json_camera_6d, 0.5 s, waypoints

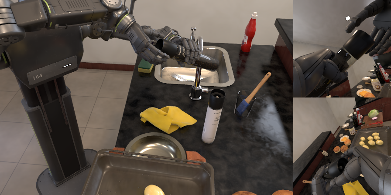R 51 -155 806, 85 20 49, 10 85 -51, 74, tips 13 -4 104, 17 82 105, 3 82 105, -11 83 102, -24 83 88. L 123 -113 839, 11 89 -45, -46 45 77, 10, tips 12 -25 102, 17 -51 103, 3 -43 104, -10 -47 101, -23 -58 91. Camera 795, 0 -76 -65
{"right": {"position": [0.051, -0.155, 0.806], "rotation": [0.516, -0.485, -0.706, 0.097, 0.852, -0.514], "gripper": 0.074, "thumb": [0.013, -0.004, 0.104], "index": [0.017, 0.082, 0.105], "middle": [0.003, 0.082, 0.105], "ring": [-0.011, 0.083, 0.102], "little": [-0.024, 0.083, 0.088]}, "left": {"position": [0.123, -0.113, 0.839], "rotation": [-0.884, -0.121, -0.452, -0.455, 0.445, 0.771], "gripper": 0.010, "thumb": [0.012, -0.025, 0.102], "index": [0.017, -0.051, 0.103], "middle": [0.003, -0.043, 0.104], "ring": [-0.010, -0.047, 0.101], "little": [-0.023, -0.058, 0.091]}}

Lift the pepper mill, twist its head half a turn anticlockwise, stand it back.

{"right": {"position": [-0.015, -0.170, 0.769], "rotation": [0.515, -0.485, -0.707, 0.098, 0.852, -0.514], "gripper": 0.074, "thumb": [0.013, -0.005, 0.104], "index": [0.017, 0.083, 0.105], "middle": [0.003, 0.083, 0.105], "ring": [-0.011, 0.083, 0.102], "little": [-0.024, 0.083, 0.089]}, "left": {"position": [0.122, -0.114, 0.838], "rotation": [-0.885, -0.118, -0.451, -0.453, 0.444, 0.773], "gripper": 0.000, "thumb": [0.012, -0.048, 0.094], "index": [0.017, -0.040, 0.100], "middle": [0.004, -0.040, 0.103], "ring": [-0.010, -0.043, 0.100], "little": [-0.023, -0.057, 0.091]}}
